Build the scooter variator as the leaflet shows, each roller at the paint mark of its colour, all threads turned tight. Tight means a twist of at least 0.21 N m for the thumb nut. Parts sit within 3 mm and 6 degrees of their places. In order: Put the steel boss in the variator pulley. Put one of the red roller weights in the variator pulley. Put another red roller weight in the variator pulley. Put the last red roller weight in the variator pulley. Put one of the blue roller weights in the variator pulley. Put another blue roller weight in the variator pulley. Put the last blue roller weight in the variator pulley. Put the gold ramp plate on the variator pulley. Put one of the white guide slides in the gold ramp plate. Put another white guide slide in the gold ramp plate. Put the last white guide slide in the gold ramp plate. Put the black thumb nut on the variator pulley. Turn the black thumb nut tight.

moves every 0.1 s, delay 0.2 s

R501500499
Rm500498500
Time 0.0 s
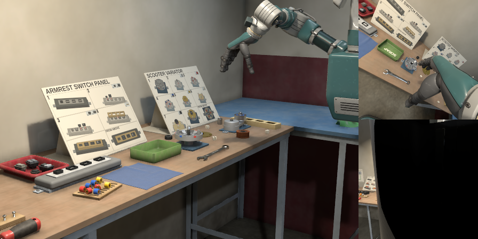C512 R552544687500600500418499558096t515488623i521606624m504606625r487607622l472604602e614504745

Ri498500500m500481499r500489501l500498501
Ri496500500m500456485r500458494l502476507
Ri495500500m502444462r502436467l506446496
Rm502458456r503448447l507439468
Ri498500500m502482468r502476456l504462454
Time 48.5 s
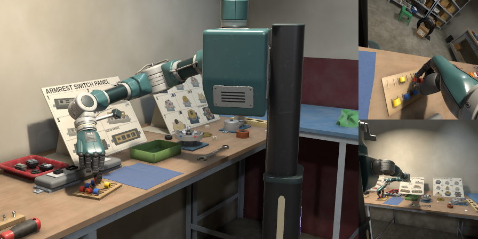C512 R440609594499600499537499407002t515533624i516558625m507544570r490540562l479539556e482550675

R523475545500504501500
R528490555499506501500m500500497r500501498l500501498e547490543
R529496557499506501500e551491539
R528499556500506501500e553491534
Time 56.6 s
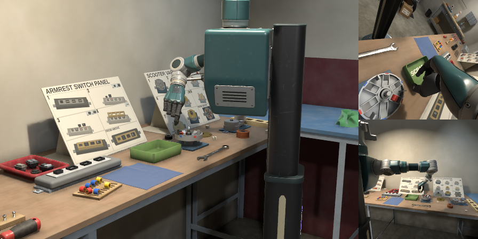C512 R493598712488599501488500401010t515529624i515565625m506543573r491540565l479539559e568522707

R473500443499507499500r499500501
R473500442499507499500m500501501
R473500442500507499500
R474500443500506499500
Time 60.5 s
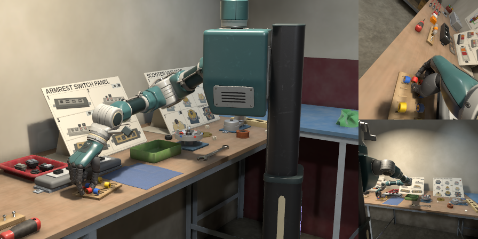C512 R433620587499600499438498422010t515529624i515565625m506544575r490540566l479539560e491565676

Rt499505500i500495500
Rt500505500i501494500
Rt501503499i501495499m500500499
Rt501507498i501492497m500500497r500500497l500500498
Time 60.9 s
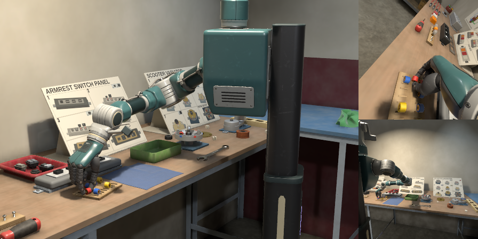C512 R433620587499600499438498422004t515533625i515561626m506544575r490540566l479539560e491565676

Rl501500497
R501499499t500508498i501490497m500500497
R501489499m500500497r500500497l501501497
R501476499i501491498m500500497
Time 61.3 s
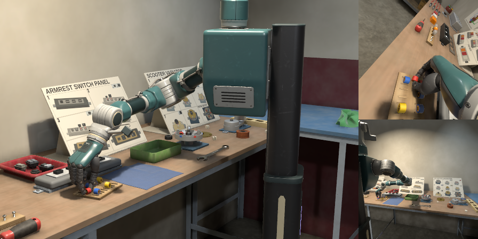C512 R433620587499600499438498422002t515535624i516560626m507544572r490540564l479539557e491565677

R500461498t501508498m500500497r500500497l500500498
R500453498m500500497r500501497l500500498
R499450498
R500453499m500500497l500501498
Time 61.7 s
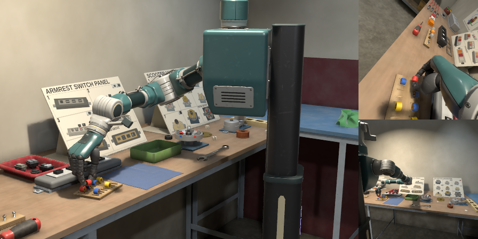C512 R433609587498600499438498422002t515534625i516559626m507544568r490540561l479540555e489559678

R500463499
R501475499m500500498r500501499e494484501
R501488498
hold
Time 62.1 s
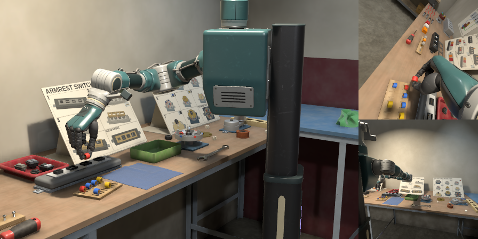C512 R433591587498600499438498422002t515534625i516559626m507544565r490541559l478541553e486551679

hold
hold
R501500499
hold
R501501499
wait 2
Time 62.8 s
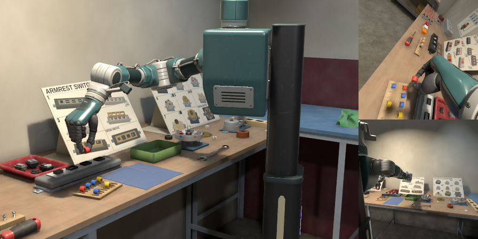C512 R433589586499600499438498421002t515534625i516559626m507544565r490541558l478541553e486550679

hold
hold
R501499497e498493501
R501498496e494481501
R501498496e492470502
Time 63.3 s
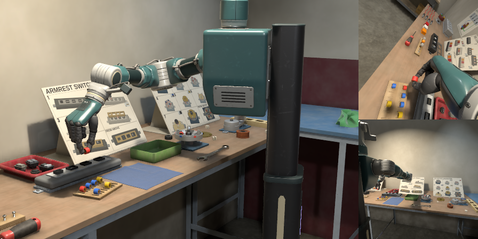C512 R433590586499600499438498421002t515534625i516559626m507544565r490541558l478541553e486549679

R500498498501500499500e492464503
R499498501e493461502
R499499503500501499500e496466502
R499499504e499476502
